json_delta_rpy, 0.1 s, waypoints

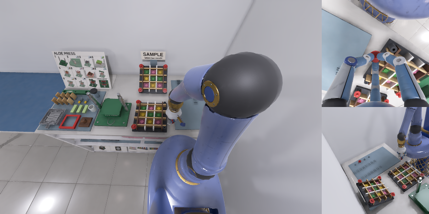R 321 87 99, 1 -1 -100, 1 100 -1, 10, tips 0 -12 146, 11 6 146, -12 7 146. Base. Head 1 57. Camera 10 153 733, 54 1 -84, 2 -100 0

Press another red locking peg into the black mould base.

{"arm": {"position": {"x": -31.6, "y": 44.7, "z": -5.6}, "rotation": {"roll": 0.3, "pitch": 0.2, "yaw": 0.2}, "grip": 0.00, "thumb": {"thumb_x": 0.0, "thumb_y": 9.5, "thumb_z": -5.0}, "index": {"index_x": -13.2, "index_y": -7.2, "index_z": -7.3}, "middle": {"middle_x": 12.3, "middle_y": -7.5, "middle_z": -7.1}}, "base": {"forward": -0.3, "left": 0.2, "turn_left": 0.0}, "head": {"pan": -0.8, "tilt": -0.4}}
